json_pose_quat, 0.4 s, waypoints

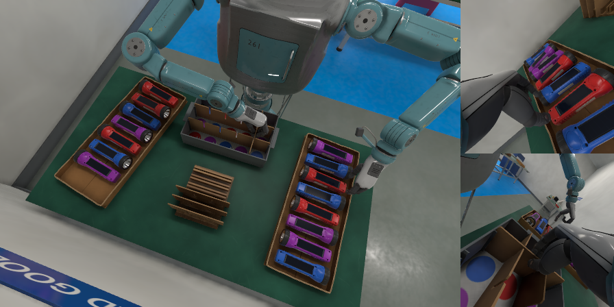R 346 57 871, 1 19 -98, -1 98 19, 9, tips 15 34 124, 21 57 125, 4 58 125. L 434 420 884, 0 -1 -100, -100 3 0, 27, tips 15 -18 124, 15 -76 125, 6 -44 74. Base. Camera 776 65 1642, -37 -8 -93, -33 94 5
{"right": {"position": [0.346, 0.057, 0.871], "rotation": [0.004, -0.006, 0.995, 0.098], "gripper": 0.009, "thumb": [0.015, 0.034, 0.124], "index": [0.021, 0.057, 0.125], "middle": [0.004, 0.058, 0.125]}, "left": {"position": [0.434, 0.420, 0.884], "rotation": [0.003, 0.695, -0.719, 0.004], "gripper": 0.027, "thumb": [0.015, -0.018, 0.124], "index": [0.015, -0.076, 0.125], "middle": [0.006, -0.044, 0.074]}, "base": [0.000, 0.000, 0.000]}

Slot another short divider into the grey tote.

{"right": {"position": [0.346, 0.057, 0.874], "gripper": 0.013, "thumb": [0.015, 0.032, 0.124], "index": [0.021, 0.060, 0.125], "middle": [0.004, 0.060, 0.125]}}
